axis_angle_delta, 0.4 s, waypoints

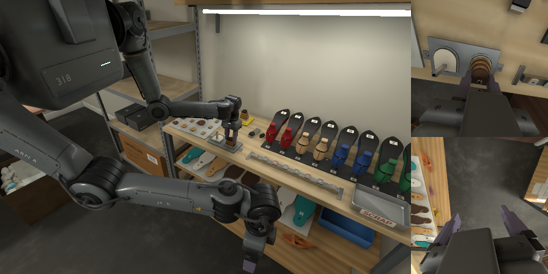R 584 -90 115, 0 0 -100, 0 -100 0, 94. L 372 464 65, 0 0 -100, 96 -28 0, 37. Base. Camera 577 -374 699, -32 75 -59, 93 36 -4

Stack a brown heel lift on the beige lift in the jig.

right position: 0.0 0.0 0.0
left gripper: 4.8
base: 0.0 0.0 0.0
